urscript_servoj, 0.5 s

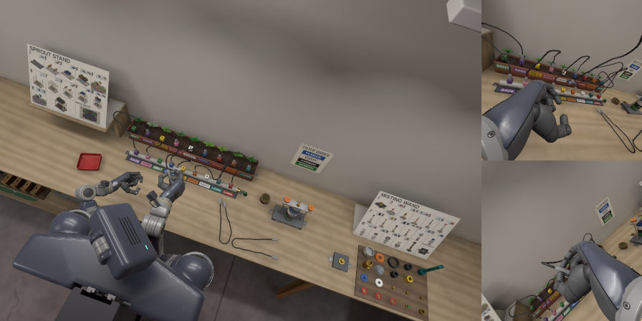R joints -78 46 15 130 -64 -91 77, 398 24 455, 71 64 -30, 68 -74 3, 2, tips 18 34 106, 18 57 108, 6 46 62, -10 44 55, -22 42 50. L joints 46 -2 -10 123 60 -90 14, 401 176 204, 15 -84 -53, -98 -18 0, 12, tips 18 -27 107, 18 -66 107, 6 -43 74, -10 -40 66, -21 -39 59. Torso joints 569. Base. Camera -75 -263 1471, 53 3 -85, 29 -94 15
servoj([-1.3648, 0.7962, 0.2682, 2.2771, -1.1153, -1.5871, 1.3507]) # right
rq_move(250) # right
set_thumb([0.018, 0.034, 0.106]) # right
set_index([0.018, 0.057, 0.108]) # right
set_middle([0.006, 0.046, 0.062]) # right
set_ring([-0.010, 0.044, 0.055]) # right
set_little([-0.022, 0.042, 0.050]) # right
servoj([0.8033, -0.0398, -0.1782, 2.1492, 1.0534, -1.5735, 0.2379]) # left
rq_move(222) # left
set_thumb([0.018, -0.027, 0.107]) # left
set_index([0.018, -0.066, 0.107]) # left
set_middle([0.006, -0.043, 0.074]) # left
set_ring([-0.010, -0.040, 0.066]) # left
set_little([-0.021, -0.039, 0.059]) # left
set_torso([0.569])
set_base([0.000, 0.000, 0.0000])

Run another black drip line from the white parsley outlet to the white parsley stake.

servoj([-1.3874, 0.6823, 0.2817, 2.3537, -0.9600, -1.4741, 1.4726]) # right
rq_move(255) # right
set_thumb([0.020, 0.047, 0.100]) # right
set_index([0.021, 0.046, 0.101]) # right
set_ring([-0.010, 0.044, 0.054]) # right
set_little([-0.022, 0.042, 0.051]) # right
set_index([0.017, -0.066, 0.107]) # left
set_base([0.000, 0.000, 0.0001])
